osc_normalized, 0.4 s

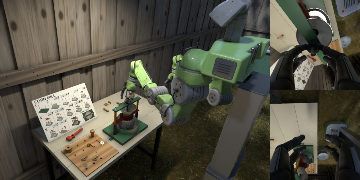R 458 -377 252, 0 14 -99, -100 -1 0, 53, tips 18 -35 146, 18 35 146, -18 35 146, -18 -35 146. L 588 14 260, 12 23 -97, -87 49 1, 26, tips 19 17 146, 18 -26 148, -18 -33 147, -18 33 146. Base. Camera -178 856 932, 56 -69 -46, -75 -66 7

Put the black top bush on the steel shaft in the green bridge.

[0.000, 0.000, 0.000, 0.000, 0.000, 0.000, 0.15, 0.000, 0.000, 0.000, 0.000, 0.000, 0.000, 0.000, 0.000, 0.000, 0.000, 0.000, 0.000, 0.011, 0.026, 0.000, 0.000, 0.000, 0.000, 0.82, 0.000, 0.000, 0.000, 0.000, 0.000, 0.000, 0.000, 0.000, 0.000, 0.000, 0.000, 0.000, 0.000, 0.000, 0.000]
